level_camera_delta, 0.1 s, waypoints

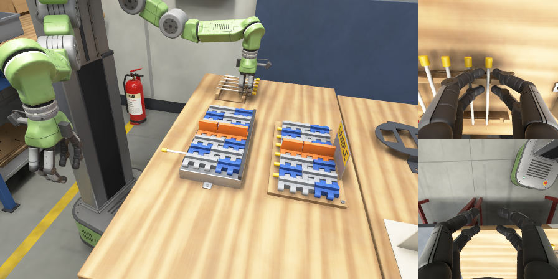R -329 462 517, 0 100 0, 24 0 97, 31, tips 19 -24 147, 18 24 147, -18 23 147, -18 -24 146. L 171 552 1142, 0 100 0, -24 0 -97, 13, tips 19 14 146, 18 -15 147, -18 -14 147, -18 14 147. Base. Camera 1434, 2 58 82, 100 -3 0

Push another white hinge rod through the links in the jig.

R500500499500500500499i500499500m500500500r500501500 L500499500499498500488t500494500i500506500m500506500r500492500 B500500500
